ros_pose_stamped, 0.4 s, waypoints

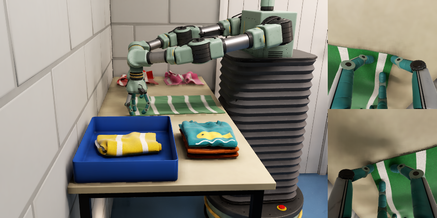R 663 -71 18, 4 1 -100, -70 71 -2, 45, tips 0 -31 147, 26 15 146, -27 15 146. L 662 171 17, 1 0 -100, 71 70 1, 45, tips 0 31 147, 27 -15 146, -27 -15 146. Base. Camera 685 1628 506, -10 -94 -31, -100 10 1
right_pose: {position: {x: 0.6631, y: -0.0708, z: 0.0177}, orientation: {x: -0.380, y: 0.925, z: -0.004, w: 0.018}}
right_gripper: {position: 0.0451}
right_thumb: {thumb_x: 0.0000, thumb_y: -0.0308, thumb_z: 0.1469}
right_index: {index_x: 0.0262, index_y: 0.0147, index_z: 0.1462}
right_middle: {middle_x: -0.0268, middle_y: 0.0152, middle_z: 0.1464}
left_pose: {position: {x: 0.6619, y: 0.1713, z: 0.0171}, orientation: {x: 0.388, y: 0.922, z: 0.001, w: 0.006}}
left_gripper: {position: 0.0452}
left_thumb: {thumb_x: 0.0000, thumb_y: 0.0306, thumb_z: 0.1469}
left_index: {index_x: 0.0267, index_y: -0.0151, index_z: 0.1460}
left_middle: {middle_x: -0.0266, middle_y: -0.0150, middle_z: 0.1462}
base: {forward: 0.0000, left: 0.0000, turn_left: 0.000}

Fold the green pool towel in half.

right_pose: {position: {x: 0.6643, y: -0.0696, z: 0.0157}, orientation: {x: -0.380, y: 0.925, z: -0.002, w: 0.023}}
right_gripper: {position: 0.0354}
right_thumb: {thumb_x: 0.0000, thumb_y: -0.0251, thumb_z: 0.1468}
right_index: {index_x: 0.0222, index_y: 0.0127, index_z: 0.1462}
right_middle: {middle_x: -0.0228, middle_y: 0.0131, middle_z: 0.1464}
left_pose: {position: {x: 0.6601, y: 0.1706, z: 0.0153}, orientation: {x: 0.388, y: 0.922, z: 0.001, w: 0.006}}
left_gripper: {position: 0.0354}
left_thumb: {thumb_x: 0.0000, thumb_y: 0.0246, thumb_z: 0.1469}
left_index: {index_x: 0.0227, index_y: -0.0137, index_z: 0.1471}
left_middle: {middle_x: -0.0226, middle_y: -0.0130, middle_z: 0.1471}
base: {forward: 0.0000, left: -0.0001, turn_left: 0.000}
